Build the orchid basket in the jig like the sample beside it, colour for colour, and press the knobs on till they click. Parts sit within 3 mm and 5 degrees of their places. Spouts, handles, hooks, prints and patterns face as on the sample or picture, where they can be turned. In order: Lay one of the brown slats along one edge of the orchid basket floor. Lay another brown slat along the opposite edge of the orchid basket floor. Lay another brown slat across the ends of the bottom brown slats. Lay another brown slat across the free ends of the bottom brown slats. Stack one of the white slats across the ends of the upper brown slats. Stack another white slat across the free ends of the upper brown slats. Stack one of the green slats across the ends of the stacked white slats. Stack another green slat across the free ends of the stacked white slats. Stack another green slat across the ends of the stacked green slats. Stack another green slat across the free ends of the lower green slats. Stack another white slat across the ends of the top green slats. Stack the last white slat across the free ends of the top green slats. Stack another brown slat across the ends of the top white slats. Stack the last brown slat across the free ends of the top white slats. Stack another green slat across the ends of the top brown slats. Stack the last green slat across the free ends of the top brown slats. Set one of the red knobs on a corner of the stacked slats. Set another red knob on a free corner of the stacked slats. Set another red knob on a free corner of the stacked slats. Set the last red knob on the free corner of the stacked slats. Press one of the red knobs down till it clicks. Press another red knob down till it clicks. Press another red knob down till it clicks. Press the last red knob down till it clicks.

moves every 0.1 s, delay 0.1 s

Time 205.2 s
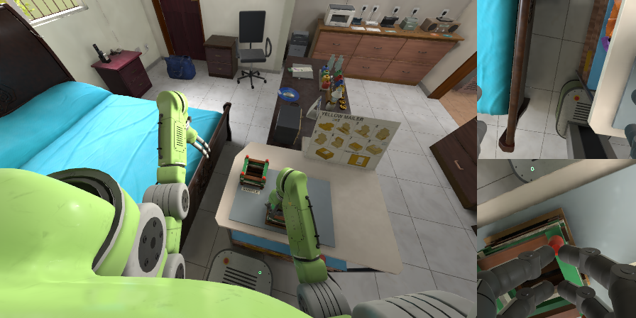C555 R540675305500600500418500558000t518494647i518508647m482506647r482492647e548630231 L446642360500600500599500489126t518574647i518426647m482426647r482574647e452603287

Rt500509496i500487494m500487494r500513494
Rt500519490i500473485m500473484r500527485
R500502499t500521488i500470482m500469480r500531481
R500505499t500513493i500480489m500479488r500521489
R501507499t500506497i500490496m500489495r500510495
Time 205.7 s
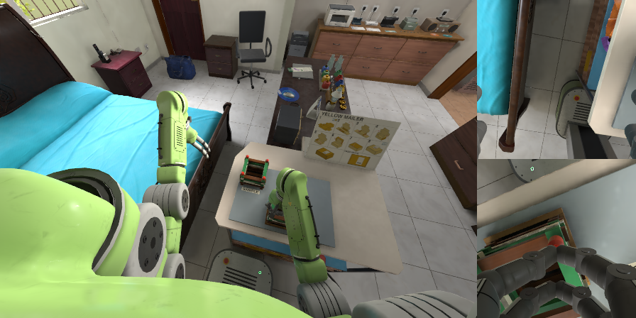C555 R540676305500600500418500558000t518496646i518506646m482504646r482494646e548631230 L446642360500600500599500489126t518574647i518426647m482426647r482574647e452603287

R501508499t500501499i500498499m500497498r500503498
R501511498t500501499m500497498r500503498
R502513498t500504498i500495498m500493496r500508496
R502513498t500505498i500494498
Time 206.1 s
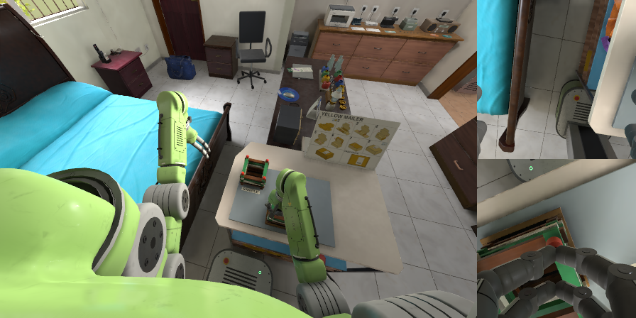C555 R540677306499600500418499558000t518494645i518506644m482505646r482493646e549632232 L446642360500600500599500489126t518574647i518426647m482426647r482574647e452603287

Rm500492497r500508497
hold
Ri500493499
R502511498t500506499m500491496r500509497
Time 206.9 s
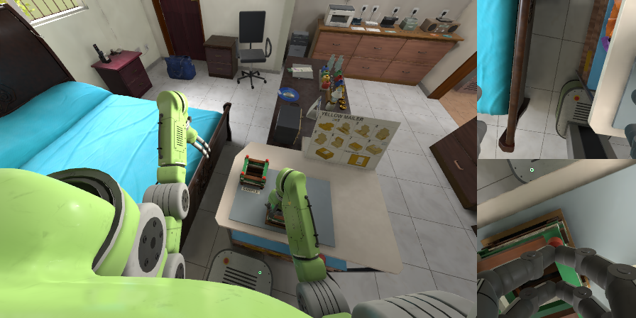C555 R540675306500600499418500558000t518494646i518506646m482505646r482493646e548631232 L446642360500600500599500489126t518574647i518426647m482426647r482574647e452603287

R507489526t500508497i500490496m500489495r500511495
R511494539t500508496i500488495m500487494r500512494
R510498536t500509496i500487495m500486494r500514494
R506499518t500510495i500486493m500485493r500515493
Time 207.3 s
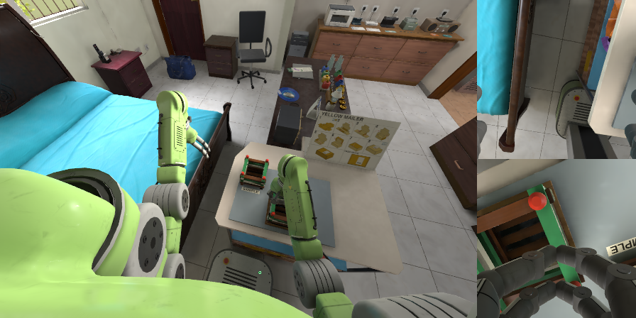C555 R544673321500600499418500558000t518495646i518506646m482504647r482493646e548628246 L446642360500600500599500489126t518574647i518426647m482426647r482574647e452603286

Rt500511495i500485493m500484492r500516493
Ri500483492m500483491r500517492
R500499498t500508496i500489495m500488494r500512494
R502499503t500502499i500497499m500496498r500504498
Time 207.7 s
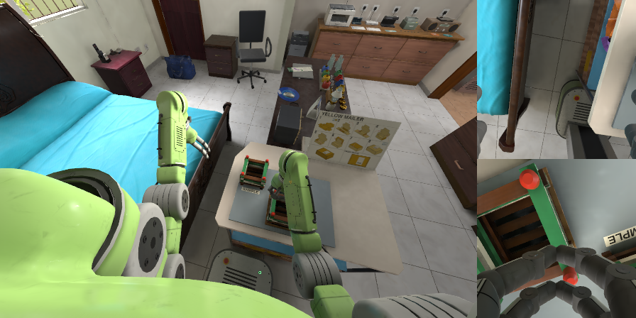C555 R544673322500600500418500558000t518495646i518506646m482504647r482493647e548629247 L446642360500600500599500489126t518574647i518426647m482426647r482574647e452603287

R504499510
R505500518t500502498i500497498r500504498
R506501522
R506503519
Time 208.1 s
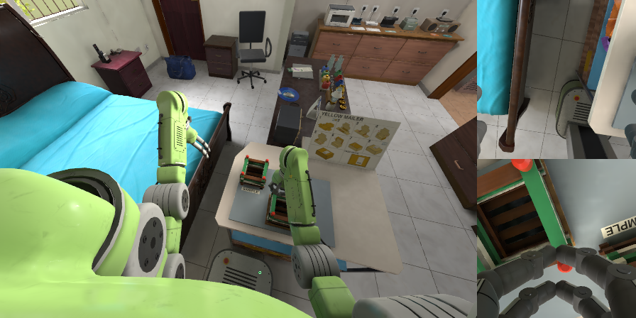C555 R547673330500600500418500558000t518494646i518506646m482505647r482493647e548627253 L446642360500600500599500489126t518574647i518426647m482426647r482574647e452603286

R504506511m500496498
R502506504
R501505500r500504498
R500505498
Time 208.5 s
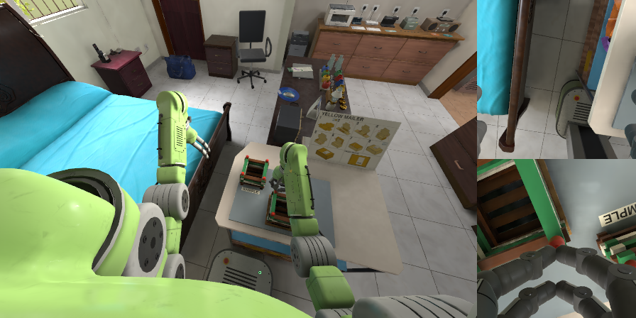C555 R547676332500600500418500558000t518494646i518506646m482505647r482493646e548628256 L446642360500600500599500489126t518574647i518426647m482426647r482574647e452603286

R500507499
R501509499m500496498
R502512498t500504498i500496499m500494497r500506497
R502513497t500516492i500480490m500478487r500523487
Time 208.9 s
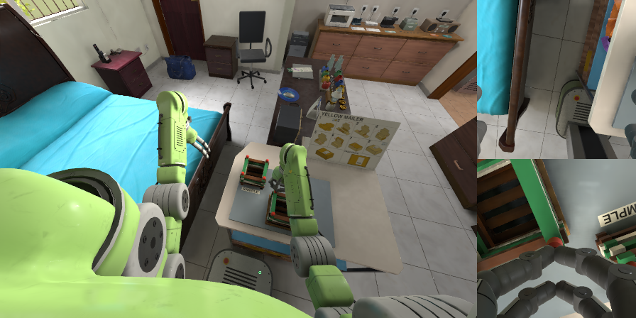C555 R548677333499600501418499558000t518493645i518505644m482505646r482493646e549629257 L447642360500600500599500489126t518574647i518426647m482426647r482574647e452603287

R502512497
Rt500512496i500486495m500484492r500516493
Rt500507498i500493499m500490496r500509497
Rt500506498i500494499m500492497r500508497
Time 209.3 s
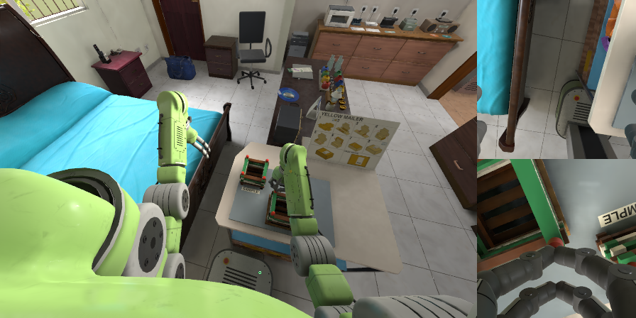C555 R548677333499600500418499558000t518494646i518504644m482505646r482493646e549629258 L446642360500600500599500489126t518574647i518426647m482426647r482574647e452603288

R501507497i500494499m500491497
R501501497t500507498
R504494497i500493499m500490496r500510496
R510488495t500508497i500491497m500488494r500511495
R524488491t500509496i500489495m500487493r500513494
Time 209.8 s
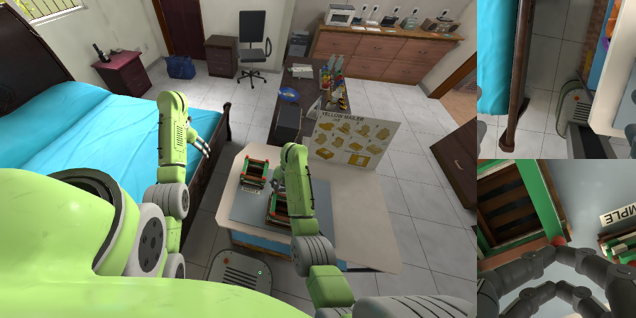C555 R549674331500600500418500558000t518494646i518506646m482505647r482493646e549628256 L446642360500600500599500489126t518574647i518426647m482426647r482574647e452603286

R538493487t500510496i500487494m500486493r500514494
R547497486t500511495i500486494m500485493r500515493
R548500487i500485493m500484492r500517492
R539503490t500512494i500484492m500483491r500518491
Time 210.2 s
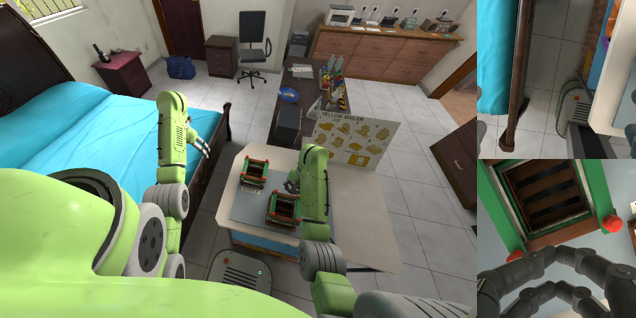C555 R568673327499600500418499558000t518495647i518505646m482504646r482493646e554627253 L446642360500600500599500489126t518574647i518426647m482426647r482574647e452603287

R525507493r500517491
R513507496t500504498i500494498m500493497r500507497
R504505498t500502498i500497499m500496498r500504498
R500505498i500498499m500497498r500504498
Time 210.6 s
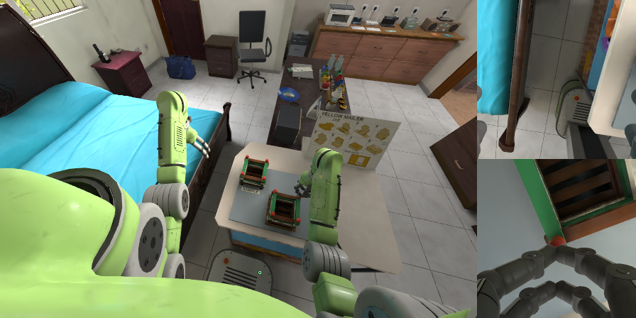C555 R575676325500600500418500558000t518493647i518506646m482505647r482493646e555628251 L446642360500600500599500489126t518574647i518426647m482426647r482574647e452603286

R499507499r500504498
R500510499
R501512498t500503499
R501512497t500511495i500489496m500485493r500514493
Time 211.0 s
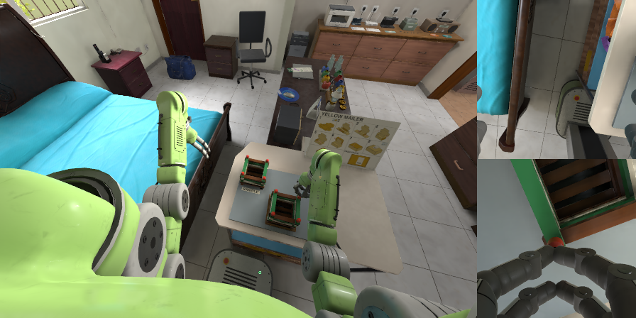C555 R575677326500600501418499558000t518493646i518504644m482505646r482493646e556629253 L447642360500600500599500489126t518574647i518426647m482426647r482574647e452603287

R501512497t500520489i500477487m500472483r500527484
Ri500477488m500474484
Rt500515493i500483493m500480489r500520490
Rt500511496i500489497m500486493r500514494
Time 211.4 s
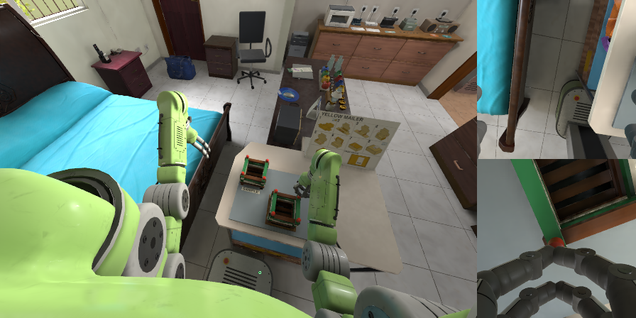C555 R575677326500600500418500558000t519493646i518503643m482504646r482494646e556629253 L447642360500600500599500489126t518574647i518426647m482426647r482574647e452603287

R500506497t500506498i500495500m500492497r500508497
R500501497t500507498
R499495494t500508497i500494499m500490496r500510496
R497488488t500509497i500492498m500489495r500511496
R494487475t500510496i500490496m500487494r500513495
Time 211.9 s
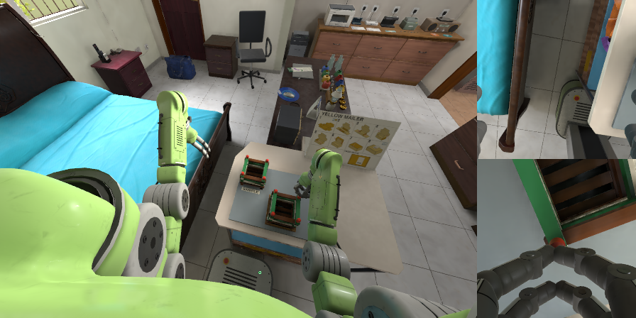C555 R574674322500600500418500558000t519494647i518505645m482504647r482493646e554628249 L446642360500600500599500489126t518574647i518426647m482426647r482574647e451603286

R489492460t500510495i500488495m500486493r500514494
R487497452t500511495i500487494m500485493r500515493
R488500451t500512494i500486493m500484492r500516492e488500455
R490504461t500513494i500484493m500482491r500518491e491499463
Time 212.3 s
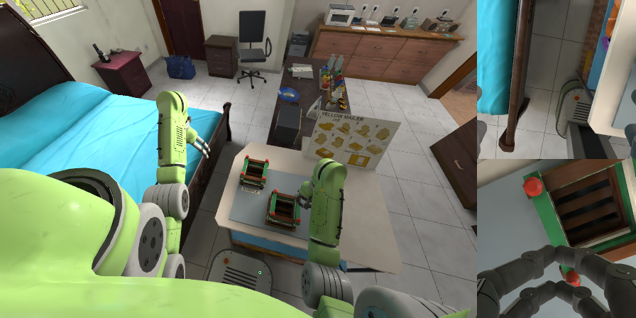C555 R569673305500600501418500558000t519494647i518505645m482504647r482493647e550629232 L446642360500600500599500489126t518574647i518426647m482426647r482574647e452603287

R494508474t500513493i500483492m500481490r500519490e494501475
R497509487t500509495i500489495m500487493r500513493e497503487
R499507495t500503498i500498499m500496498r500504498e499502496
R500506499t500503498e500501499
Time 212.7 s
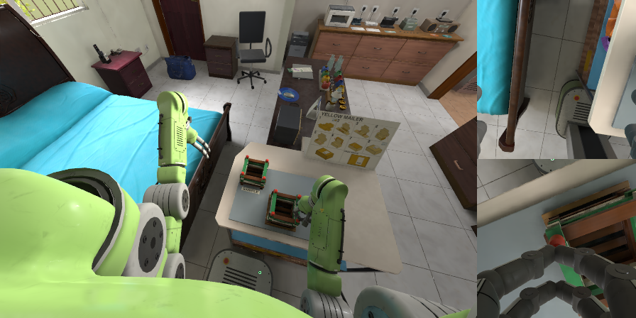C555 R567675298500600500418500558000t519494647i518505646m482504647r482493646e548630225 L446642360500600500599500489126t518574647i518426647m482426647r482574647e452603287

R500507499t500503498i500498499m500496498r500504498
R500509498t500505498i500496499m500494497r500506497
R500512497t500517491i500481490m500477486r500523487
R501512497t500521489i500478488m500473483r500527484
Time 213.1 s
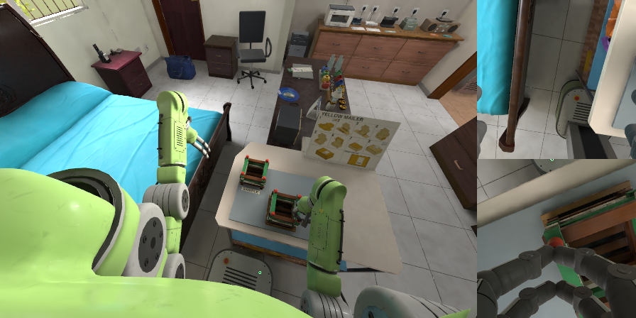C555 R568677298500600501418500558000t519492647i518503643m482504646r482493646e549630225 L447642360500600500599500489126t518574647i518426647m482426647r482574647e452603287

Rt500519490i500480489m500475485r500525486
R501511498t500514493i500486494m500482490r500518491
Rt500510496i500491498m500487494r500512495
Rt500507498i500496500m500492497r500508497
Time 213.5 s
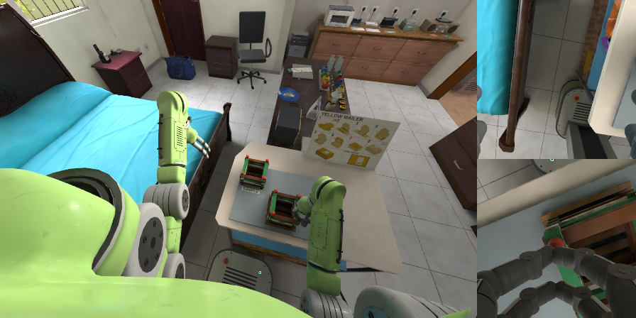C555 R568677299500600500418500558000t519493646i518503643m482504646r482494646e549630226 L447642360500600500599500489126t518574647i518426647m482426647r482574647e452603288

R501504498t500503499i500500502m500496498r500504498
R501495498t500493500i500512504m500509500r500492500
R508486500t500482500i500522503m500520500r500482500
R518477503t500481500i500522502m500522501r500480501
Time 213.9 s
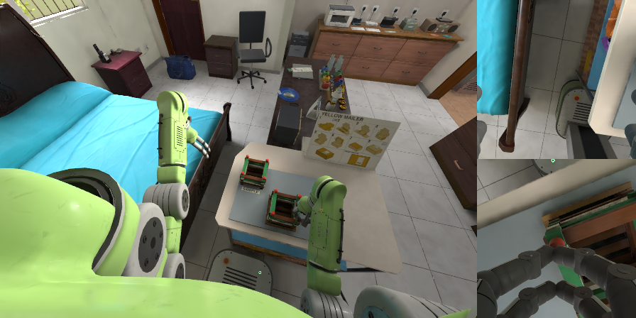C555 R568675298500600499418500558004t519489646i518509645m482509646r482490646e548629226 L446642360500600500599500489126t518574647i518426647m482426647r482574647e452603287

R527478504
R532484506i500507500r500493500
R534488508
R534490509
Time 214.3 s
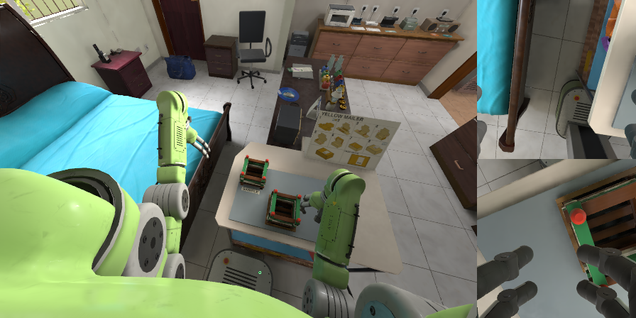C555 R582667301500600500418500558039t519472647i518527646m482528647r482472647e552625233 L446642360500600500599500489126t518574647i518426647m482426647r482574647e452603287

R529492507
R522493504
R512495502
R504498500
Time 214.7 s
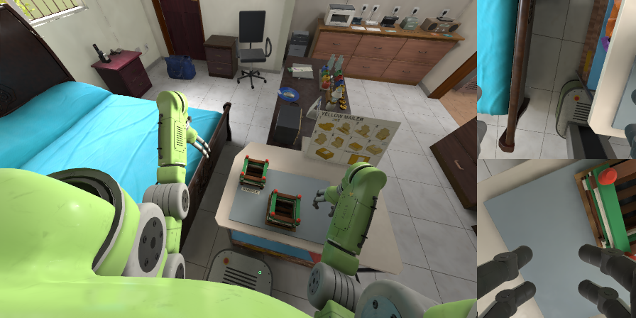C555 R591664303499600500418500558040t519472647i518528646m482528647r482472647e555622238 L446642360500600500599500489126t518574647i518426647m482426647r482574647e451603286

hold
hold
hold
R500500499
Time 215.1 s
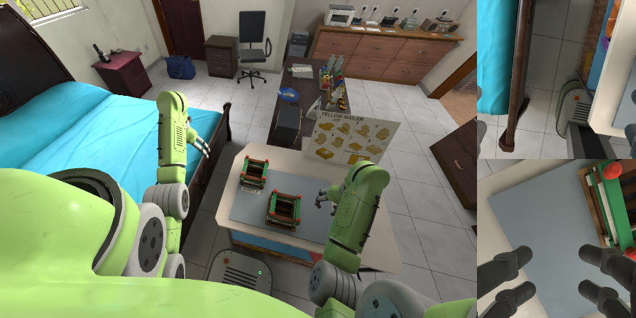C555 R592664303500600500418500558040t519472647i518528646m482528647r482472647e555623239 L446642360500600500599500489126t518574647i518426647m482426647r482574647e452603287

hold
hold
hold
hold
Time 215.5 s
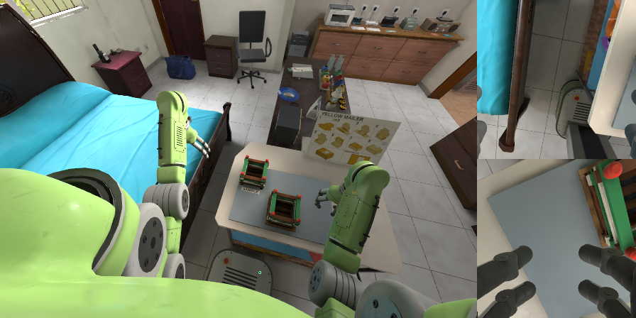C555 R592664303500600500418500558040t519472647i518528646m482528647r482472647e555623238 L446642360500600500599500489126t518574647i518426647m482426647r482574647e452603287

hold
hold
hold
hold
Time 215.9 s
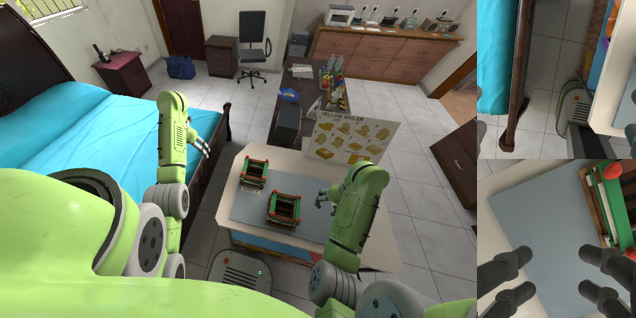C555 R592664303500600500418500558040t519472647i518528646m482528647r482472647e555623239 L446642360500600500599500489126t518574647i518426647m482426647r482574647e452603287

hold
hold
hold
hold
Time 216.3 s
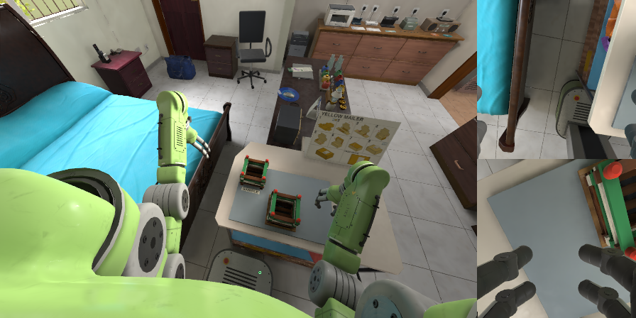C555 R592664303500600500418500558040t519472647i518528646m482528647r482472647e555623239 L446642360500600500599500489126t518574647i518426647m482426647r482574647e452603287

done
